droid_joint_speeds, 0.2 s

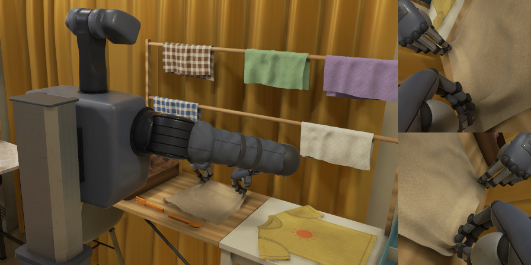R joints 69 45 -90 74 110 -35 -81, 643 -217 33, 41 -4 -91, 11 99 0, 0, tips 16 45 122, 23 57 125, 6 53 124, -10 43 56, -22 42 51. L joints 72 12 -93 54 106 -37 -77, 665 -30 33, 42 -5 -91, 12 99 0, 0, tips 17 -43 123, 24 -56 125, 6 -53 124, -10 -43 56, -22 -41 51. Torso joints 702. Base. Camera -715 -689 680, 86 43 -28, 46 -89 4

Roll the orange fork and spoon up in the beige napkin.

[0.01, -0.14, -0.07, -0.28, 0.26, 0.01, -0.28, 1.00, 0.000, 0.000, 0.000, 0.000, 0.000, 0.000, 0.000, 0.000, 0.000, 0.000, 0.000, 0.000, 0.000, 0.000, 0.000, -0.10, -0.20, 0.15, -0.44, 0.13, -0.11, -0.35, 1.00, 0.000, 0.000, 0.000, 0.000, 0.000, 0.000, 0.000, 0.000, 0.000, 0.000, 0.000, 0.000, 0.000, 0.000, 0.000, 0.002, 0.000, 0.000, 0.00]
